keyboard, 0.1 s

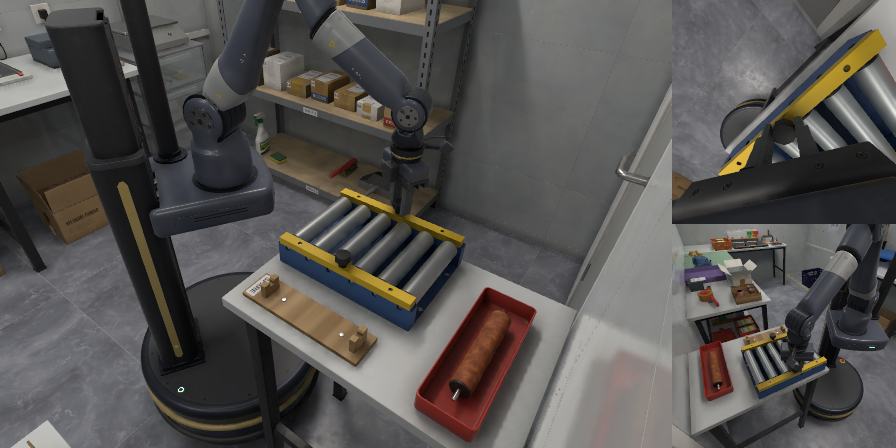R 151 557 794, 0 100 0, 44 0 -90, 30. Base. Camera 1430, 1 61 79, 100 -1 0

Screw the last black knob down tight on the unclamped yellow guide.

> e12 x30
